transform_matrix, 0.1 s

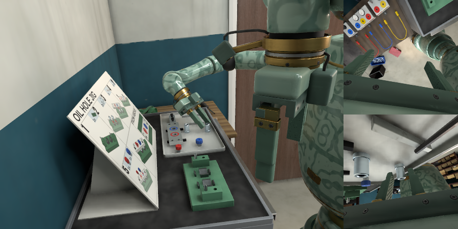R 420 -274 995, -50 50 -71, -71 -71 0, 31. L 418 272 1204, 1 0 -100, -71 -70 0, 110. Base. Camera 577 545 1388, -4 -92 -39, -99 8 -9
right matrix: 0.502 -0.706 -0.500 0.420 -0.500 -0.709 0.498 -0.274 -0.706 0.000 -0.709 0.995; gripper: 0.031
left matrix: 0.702 -0.712 0.010 0.418 -0.712 -0.702 -0.004 0.272 0.009 -0.004 -1.000 1.204; gripper: 0.110
base: 0.000 0.000 0.000

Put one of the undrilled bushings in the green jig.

right matrix: 0.499 -0.708 -0.500 0.417 -0.503 -0.706 0.498 -0.271 -0.706 0.004 -0.709 0.989
